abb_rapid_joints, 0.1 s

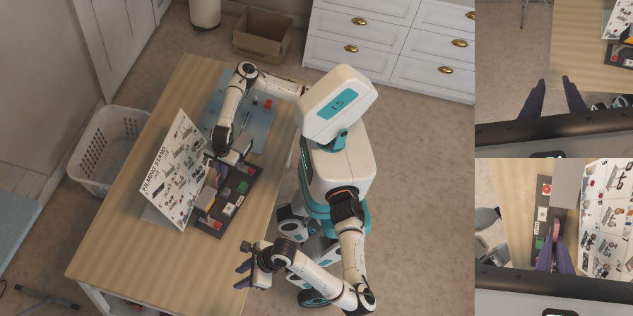R joints 108 20 -96 93 -73 90 16, 448 -53 215, 0 0 -100, 83 -56 0, 8. L joints 136 80 -95 103 -79 102 13, 429 428 380, 43 -8 -90, -20 -98 -1, 39. Torso joints 336. Base. Camera 507 923 1780, -7 -56 -83, -100 10 2
T_ROB_R: MoveAbsJ [108.1,20.4,-96.1,92.8,-73.2,89.6,15.5], vmax, fine, tool0;
T_ROB_R: g_MoveTo 8.2;
T_ROB_L: MoveAbsJ [135.6,80.5,-95.3,102.6,-79.0,101.7,13.0], vmax, fine, tool0;
T_ROB_L: g_MoveTo 38.5;
Set_torso [335.7];
Set_base [0.0,0.0,0.0];

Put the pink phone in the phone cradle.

T_ROB_R: MoveAbsJ [105.0,20.8,-97.3,94.4,-76.1,87.2,16.5], vmax, fine, tool0;
T_ROB_R: g_MoveTo 0.2;
T_ROB_L: MoveAbsJ [135.7,80.5,-95.3,102.6,-79.0,101.8,13.1], vmax, fine, tool0;
Set_base [-0.2,0.0,0.0];
